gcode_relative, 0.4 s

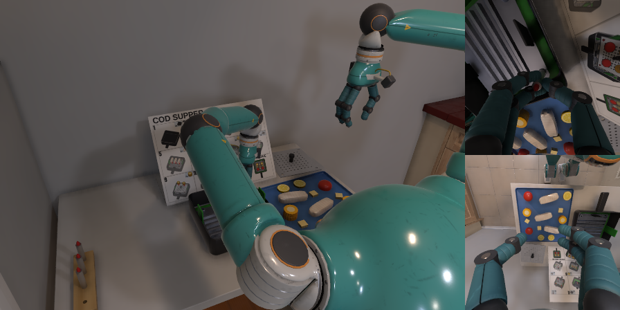R 320 -188 359, 0 0 -100, 0 100 0, 50, tips 0 -34 146, 12 33 147, -12 33 147. L 534 14 73, -7 10 -99, 82 -56 -11, 0, tips 0 7 143, 12 -10 146, -12 1 142. Base. Camera -214 461 712, 75 -40 -52, -47 -88 0

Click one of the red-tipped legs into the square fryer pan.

T1 G91 G1 X0.0 Y0.0 Z0.0 A0.0 B0.0 C0.0 S50.1
T2 G91 G1 X2.7 Y1.1 Z0.0 A0.0 B-0.1 C0.5 S0.0
